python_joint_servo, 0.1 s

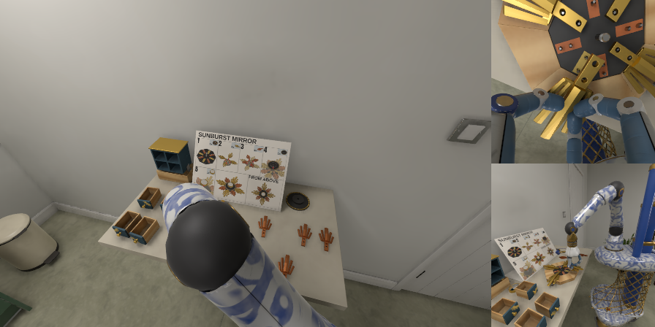R joints -71 36 -34 104 25 49 127, 383 318 56, 0 -3 -100, -20 -98 3, 9, tips 0 -20 132, 7 6 131, -6 6 131. Torso joints 501. Base. Camera 25 155 717, 78 4 -63, 5 -100 0
arm.servo_j([-1.245, 0.621, -0.602, 1.819, 0.428, 0.857, 2.215])
arm.gripper.move(0.009)
arm.move_thumb(0.000, -0.020, 0.132)
arm.move_index(0.007, 0.006, 0.131)
arm.move_middle(-0.006, 0.006, 0.131)
torso.move(0.501)
base.move(0.000, 0.000, 0.000)

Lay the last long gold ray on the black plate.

arm.servo_j([-1.237, 0.643, -0.587, 1.825, 0.453, 0.827, 2.218])
arm.gripper.move(0.000)
arm.move_thumb(0.000, -0.007, 0.123)
arm.move_index(0.006, -0.004, 0.127)
arm.move_middle(-0.004, -0.006, 0.124)
